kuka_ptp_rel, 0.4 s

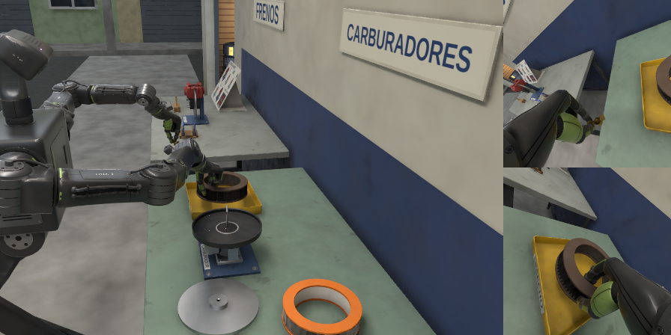R joints 79 -12 -90 62 -125 52 -141, 509 241 89, 4 5 -100, 71 70 6, 20, tips 16 28 124, 23 64 126, 7 63 126, -10 43 56, -22 42 50. L joints 57 96 -53 115 62 -74 63, 407 513 188, 0 0 -100, -78 -63 0, 0, tips 15 -40 124, 16 -54 125, 7 -45 63, -10 -42 56, -22 -42 51. Torso joints 378. Base. Camera 357 -1095 747, 21 90 -39, 98 -22 1

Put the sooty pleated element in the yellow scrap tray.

R: PTP_REL {A1 -2.15, A2 -1.04, A3 -1.71, A4 -2.16, A5 -1.86, A6 -2.38, A7 0.46}
R: GRIP(5.3)
L: PTP_REL {A1 -0.01, A2 0.00, A3 -0.02, A4 -0.06, A5 0.02, A6 0.06, A7 -0.04}
L: GRIP(0.2)
